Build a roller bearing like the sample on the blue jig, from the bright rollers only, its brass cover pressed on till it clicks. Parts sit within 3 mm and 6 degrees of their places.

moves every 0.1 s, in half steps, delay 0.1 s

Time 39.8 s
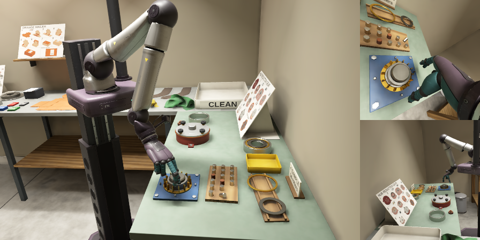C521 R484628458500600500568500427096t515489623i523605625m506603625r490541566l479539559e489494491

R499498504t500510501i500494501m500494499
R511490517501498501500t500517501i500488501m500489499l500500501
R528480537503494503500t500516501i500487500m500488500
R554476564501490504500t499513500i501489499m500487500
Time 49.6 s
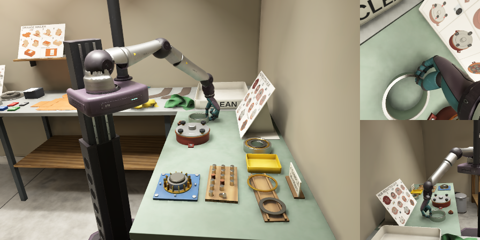C521 R538642632454589498589546504005t516541623i523560624m507562625r490540558l479539552e477531588

hold
R497492497
R497488497
R499480499
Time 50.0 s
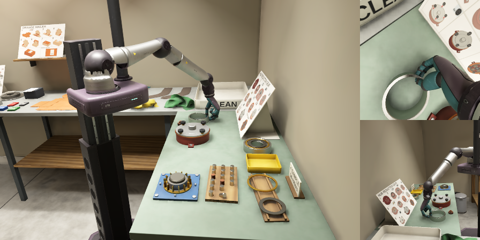C521 R538641632454589498589546504006t516541623i523560624m507562625r490540558l479539552e477530588

R499474499
R500472497
R500468497
R500472497500500506500
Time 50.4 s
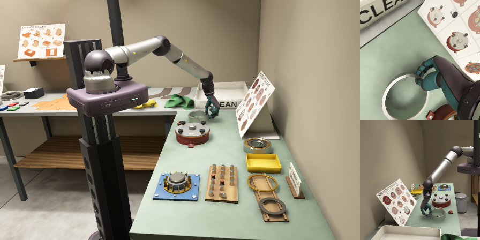C521 R538638632455589498589545504006t516541623i523560624m507562625r490540558l479539552e477528588

R499476499
R497484497
hold
hold
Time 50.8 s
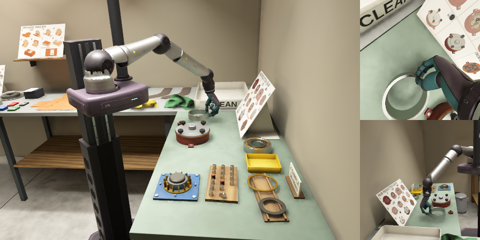C521 R538635632454589498588547504006t516541623i523560624m507562625r490540558l479539552e477526588

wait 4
R500496497
hold
hold
hold
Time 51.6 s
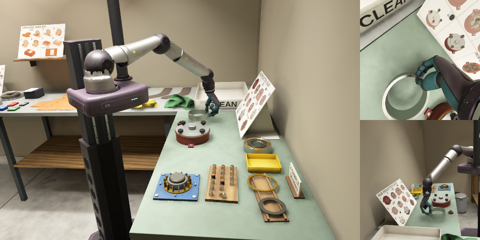C521 R538635632454589498588547504006t516541623i523560624m507562625r490540558l479539552e477526588

R497474494
R496452487
R493432473501502504500
R489428457501506504500
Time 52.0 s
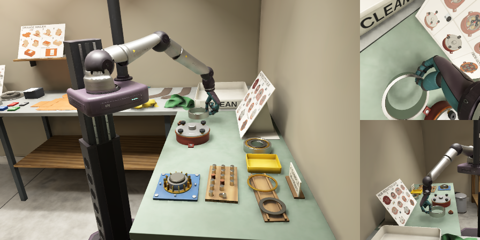C521 R538631632454589498589546504006t516541623i523560624m507562625r490540558l479539552e476523588

R485432439500508503500
R484436423500510503500
R481442406499512504500
R478448392499514504500
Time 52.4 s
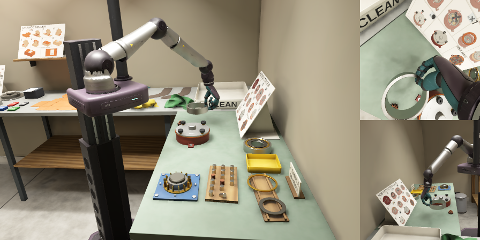C521 R536620621454589500589546499006t516541623i523560624m507562625r490540558l479539552e474508585

R476454381499516504500e488424462
R472460374500516503500e489428457
R472468368500516503500e495434452
R472472365500518503500e502440445
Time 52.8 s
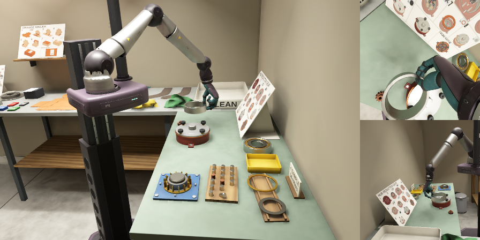C521 R532613601454588505588547491006t516541623i523560624m507562625r490540558l479539552e472493578

R472478363499518504500e506448441
R472482363499518504500
R470486364500518503500
R470488364500518503500
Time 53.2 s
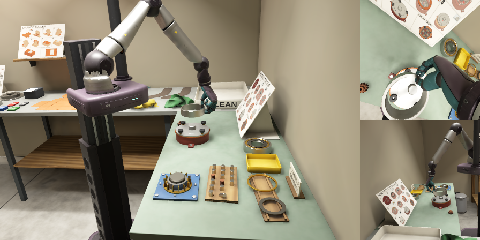C521 R527610577454588509586547481006t516541623i523560624m507562625r490540558l479539552e472483568

R469492362500518503500
R469494362501518504500
R470496364501518504500
R470498364500518503500
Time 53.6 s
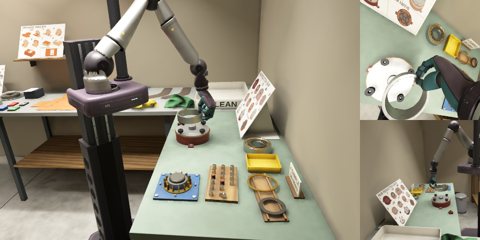C521 R523610554456588515584547472006t516541623i523560624m507562625r490540558l479539552e474476556

R470500364500518503500
R469502365500518503500
R469504365500518503500
R469506365500518503500
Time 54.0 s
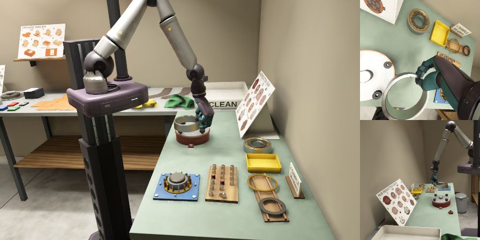C521 R518611530457588519580547462006t516541623i523560624m507562625r490540558l479539552e477473541

R469508365500518503500
R469508365501518504500
R469510365503518503500
R469512365501518501500
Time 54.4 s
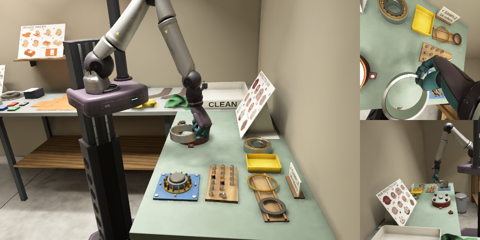C521 R514613507459588524575547454006t516541623i523560624m507562625r490540558l479539552e480473524

R469516365501518501500
R469518368500516503500
R470520372500516503500
R472522379501516501500
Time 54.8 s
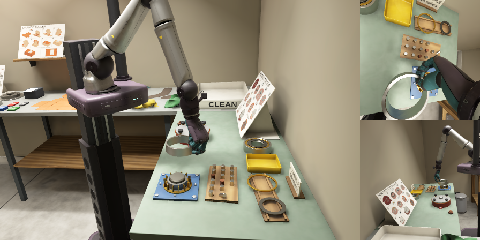C521 R509617483462588528570547446006t516541623i523560624m507562625r490540558l479539552e481476506

R473524389501516501500
R476524401501514501500
R481526418501510501500
R485526433501508501500
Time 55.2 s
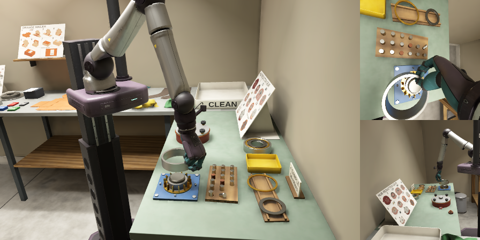C521 R505622464465588531565547440006t516541623i523560624m507562625r490540558l479539552e480481490

R488526453501506501500
R490524467
R495518483501502501500
R496512493
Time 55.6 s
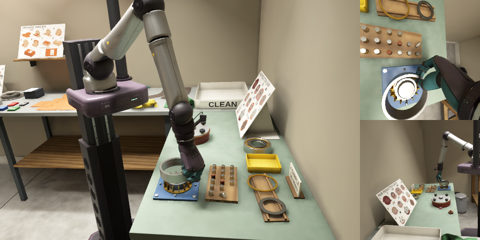C521 R504627456466588532563547438006t516541623i523560624m507562625r490540558l479539552e479487482

R499504499
hold
hold
R497496500
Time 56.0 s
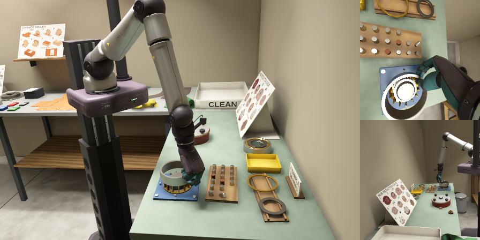C521 R504629456466588532562547438006t516541623i523560624m507562625r490540558l479539552e480489481

hold
hold
hold
hold
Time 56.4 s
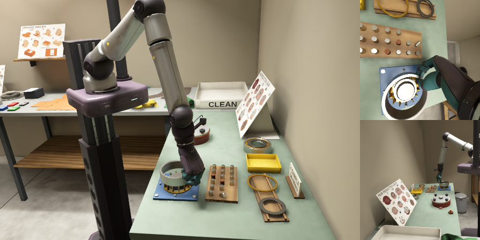C521 R504629456466588532562547438006t516541623i523560624m507562625r490540558l479539552e480489481

R497494503
hold
R497494503
hold
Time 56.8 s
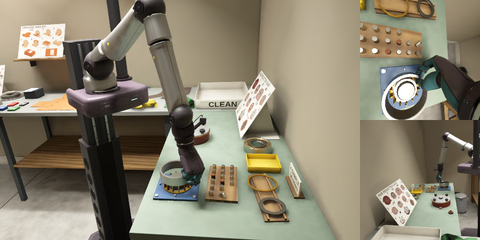C521 R503629456466588532562547438006t516541623i523560624m507562625r490540558l479539552e480489481

hold
R497502503
R497510503
R497518503
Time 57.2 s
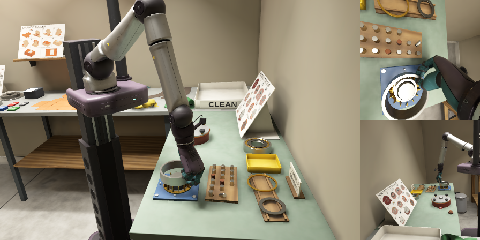C521 R503629456466588532562547438006t516541623i523560624m507562625r490540558l479539552e480489481

R497524500
R497528500
R497530500
R497526500
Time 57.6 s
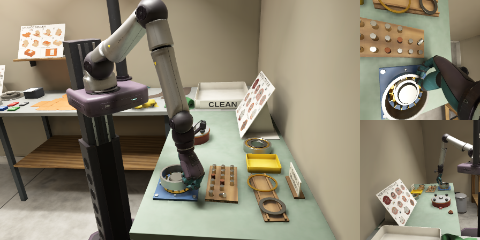C521 R503635456466588533562547438006t516541623i523560624m507562625r490540558l479539552e482493479

R497520500
R497510500
hold
hold
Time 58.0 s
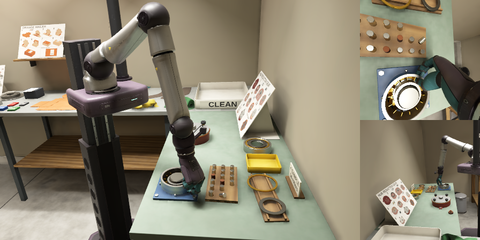C521 R503639456466588533562547438005t516541623i523560624m507562625r490540558l479539552e483496477

hold
Rt500504499i500503499m500501499
Rt498492503i500507499m501508499
Rt497491504i499507499m501508498
Rt497491504i499507499m501508499
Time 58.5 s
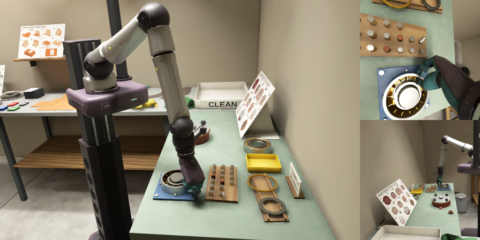C521 R503638456466588533562548438012t515539624i523565623m507566624r490540558l479539552e483496477

R496504501499500499500t498492502i500505500m500503501
Ri501502501m500501503
Rt498491499i501499501m500496502
Rt497488499m499495502
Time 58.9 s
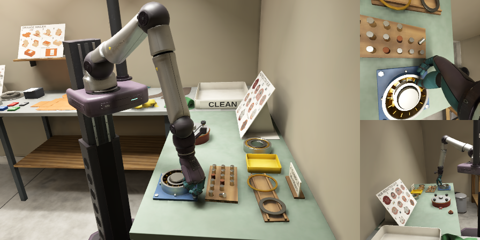C521 R504638456466589532563546437019t514536626i523571624m508569625r490540558l479539552e483496477

Rt497487499m499496502
Rt497491499m499499501
Rt499499499m500503500
Rt499502499m501508498
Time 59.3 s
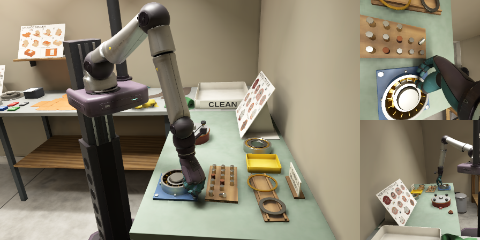C521 R504639456466589532563546437018t513534622i523569624m507564626r490540558l479539552e483496477

hold
R496498501t499500500m502508498
R496480501m502509500
R497456500t499499500m502508502
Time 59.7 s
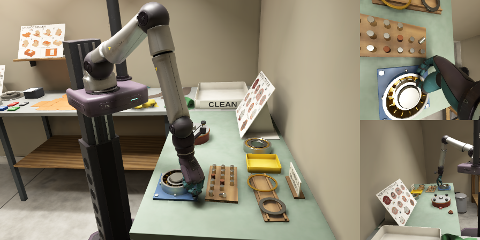C521 R503638456466588532562547437017t513537621i523569624m508570622r490540558l479539552e483496477

R497440500t500500499m500501502
R497438500i499500501m497495502
R496456501m496494501
Ri498499501m496496500
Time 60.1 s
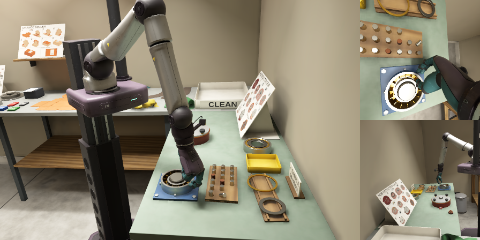C521 R503629456466588532562547437019t513537621i523570625m507572625r490540558l479539552e480489480

Rm498498500
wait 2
Rt500499501i500502501m500499500
Rt500489504i499511502m500491494
Rt500472506i497520502m501478477r500500502l500500501
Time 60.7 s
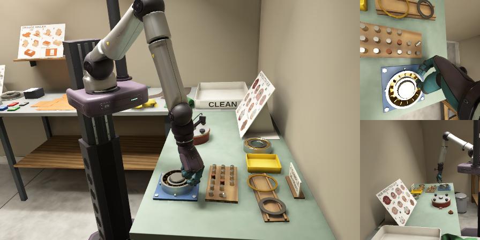C521 R503627456466588532562547438018t513536621i521570626m504568625r490540558l479539552e479487481

Rt502462503i495529499m501478462r500500506l500500503
Rt502465499i495525496m503488463r500500505l500500506
Rt502478497i497515496m501496477
Rt501488497m500500488r500500502
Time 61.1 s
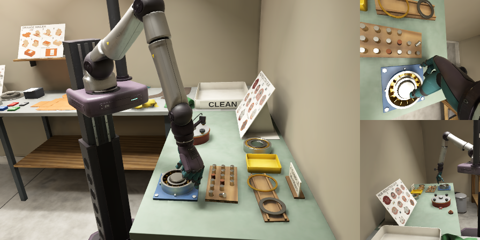C521 R503627456466588532562547438063t515495625i516601625m506545583r491540563l478539557e479487481

Rm500499494r500500502l500500502
hold
Rr500500502
hold
hold
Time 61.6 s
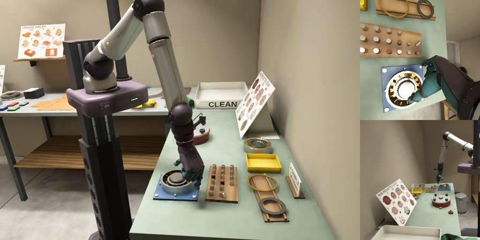C521 R503627456466588532562547438071t515487623i515604624m506543575r491540566l478539559e479487481

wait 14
R501496501499502499500t500512501i500493501
R507494501496506496500t500517501i500488501
R513496502492512494500t500515501i500489500
R518498502487516493500t499513500i500493499
R523502503483520491500t500513500i500491499
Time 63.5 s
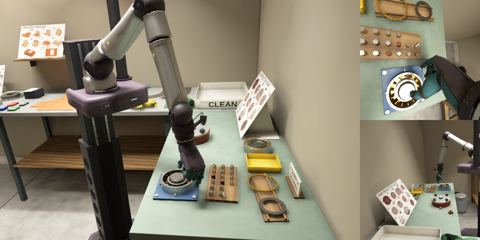C521 R505627456469590532561544435050t515503624i515591626m506543575r491540566l478539559e480487483

R524504504482522490500t500512500i500488500
R524506504482522490500t500511500i500488500
R524506504482522490500t500509500i500488500
R525508503482522490500t500508500i500488500
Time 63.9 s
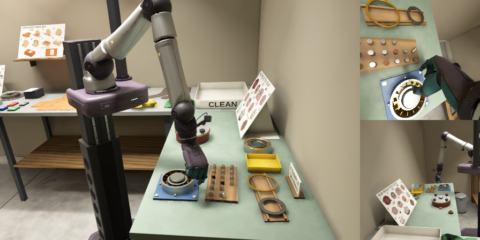C521 R510628457477594526554534423029t515517624i515579625m506543575r491540566l478539559e485488491

R527508505482524490500t500500499i500497500
R527510505482524490500t501513497i502485496m500500498r499500498l501500499
R527510505482522490500t500502500i500497500m500501500r499500500l501500500
R525512503482522490500t500501501
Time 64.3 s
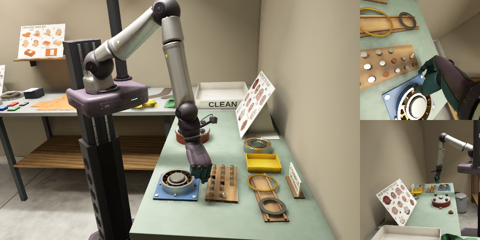C521 R515630457486597518545523413015t515525623i516568625m506543574r490540566l479539559e493492503

R524512504482522490500t500502500i500498500m500500501
R524512504482522490500t501518495i502481494m500500497r500501497l500501498
R524512504482520490500t500499500i499501500m500499500r501500500l500500501
R521512504486518491500m500500501r500500501l500500501
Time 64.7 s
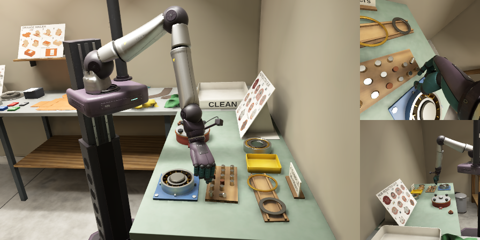C521 R520632458494599509533510406003t516533623i516559623m506544573r490540565l479539559e499500518

R517510503487514493500t499490503
R511506500492510494500
R507504501493506496500
R501504501497504497500
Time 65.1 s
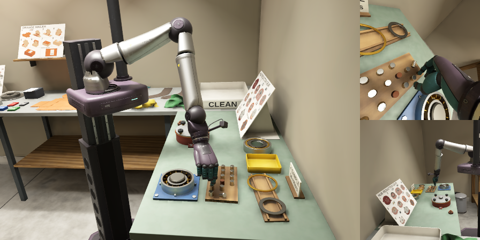C521 R524634458499600501525502403013t515527624i515566625m506544574r490540566l479539560e502509531

R499504501
hold
R497502500
R497500500
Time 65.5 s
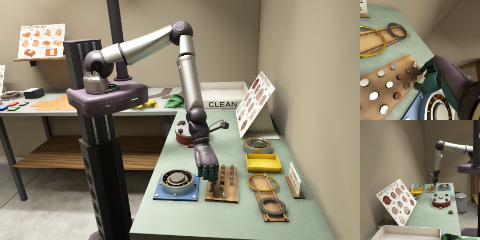C521 R525635458500600500523500403013t515527625i515566625m506544574r490540566l479539560e503512534

hold
hold
R499514499t500506500i500496501
R500526497
R500526497t500506500i500495500
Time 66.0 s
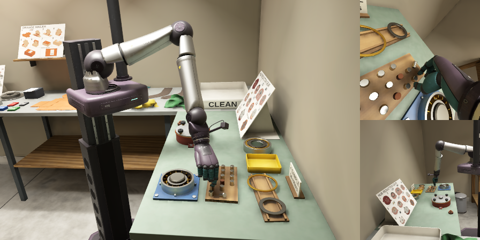C521 R525636458500600500523500403012t515528625i515565625m506544574r490540566l479539560e503512533

Rt500505500i501493500
Rt500503500i501493500
R497496500t501503499i501496499
R496478501500504500500t501508497i501492496m500500498r500500498l500500498
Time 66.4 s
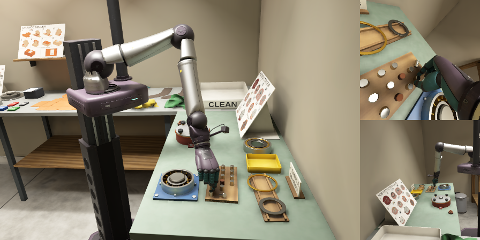C521 R525639457500600500523500403004t515533625i515560627m506544574r490540566l479539560e504515533

R489460503500508500500t501513496i502489495m500500497r500500497l501500497
R474444508500518500500m500500497
R457440511500528500500i502489496m500500497r500500497l501501497e482516602
R449450514500538500500m500500497r500500497e480542617
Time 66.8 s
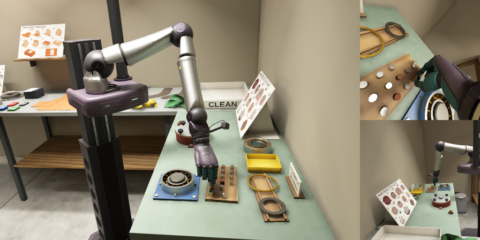C521 R523632458500600500517500401003t515534624i516560625m506544571r490540563l479539557e502513542

R448464515500542500500m500500497l500500498
R448478515500542500500t501512496m500500497r500500497l500500498
R443488514499542501500
R446494514499540501500m500500497r500501497l500501498
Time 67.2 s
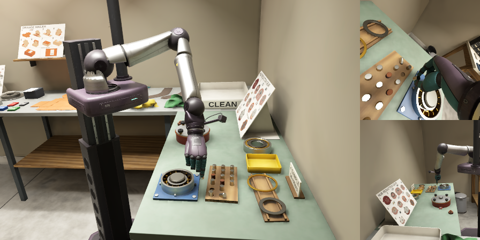C521 R515627460500600500495501400003t515534624i516560625m506544568r490540560l479540555e499520556

R448500512499538501500
R459502509500530500500m500500497r500501498l500501498
R470506507500522500500
R482506504500514500500
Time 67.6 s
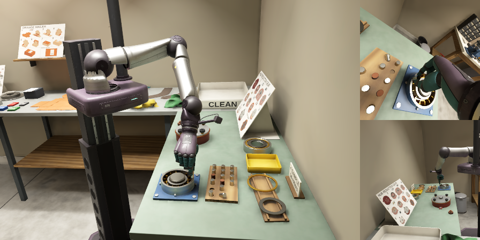C521 R506627462500600500472500404003t515534624i516560625m507544565r490541557l478541552e497528564

R489506503m500501498r500501499l500501499
R493504501
hold
hold
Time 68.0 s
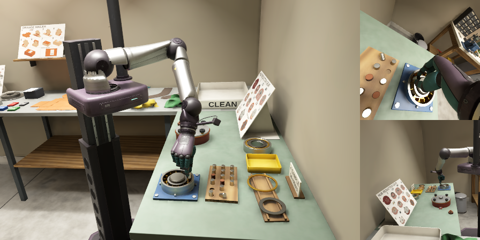C521 R504628463500600500467500406003t515534624i516560625m507545563r490542556l478542551e496530565

hold
R497502500
R500506500
R500516500
R499526499
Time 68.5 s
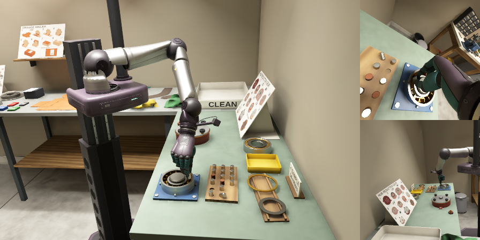C521 R504628463500600500467500406003t515534624i516560625m507545562r490542556l478542551e496531564

R496526499
R496522499
hold
hold
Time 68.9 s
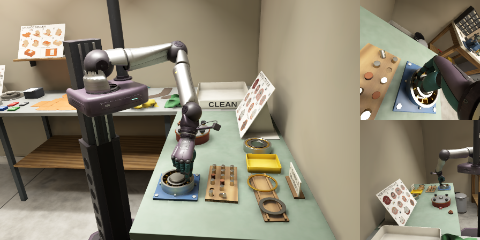C521 R504633463500600500467500406003t515534624i516560625m507545562r490542556l478542551e497534563

hold
hold
Rt501506498i501494498r500501500
Rt500499500i500499500r500500499
Rt500498500i500502500r500499500
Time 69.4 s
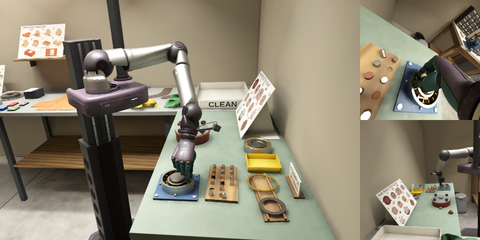C521 R504633463500600500467500406004t515534624i516560625m507545562r490542556l478542551e497534563

Rt500496500i500504500r500499500
Rt500495500i500506500m500500502r500499502l500499501
Rt500495500i499505500m500497504r500499506l501497503
Rt500497500m500498508r500499505l501498506
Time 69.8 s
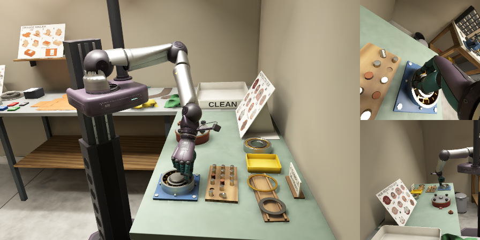C521 R504633463500600500467500406012t515529624i516565626m507545563r490541557l478541551e497534563

Rm500498508l500500504
R501488501500498500500m500500504r500501504l500500503
R508468503500492500500i500499500m500500502r500500504e494480508
R524458504500482500500m500500502r500500503l500500502e493466510
